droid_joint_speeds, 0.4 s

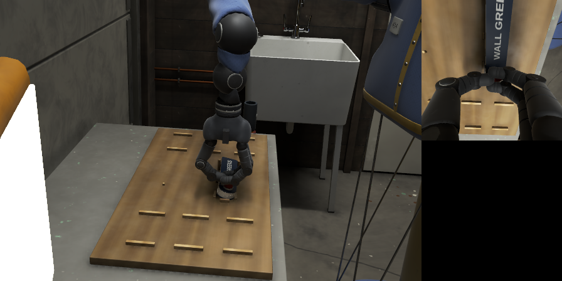R joints 102 5 -114 104 -66 6 23, 642 135 59, 0 -1 -100, -97 26 0, 0, tips 0 -7 157, 15 2 157, -15 1 156. Torso joints 663. Base. Camera 865 1174 606, -16 -91 -38, -99 16 4

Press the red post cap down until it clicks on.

[0.01, 0.00, 0.01, 0.01, 0.00, 0.00, 0.00, 0.96, 0.000, -0.066, 0.029, 0.000, 0.054, 0.018, 0.000, 0.060, 0.017, 0.000, 0.000, 0.000, 0.000]
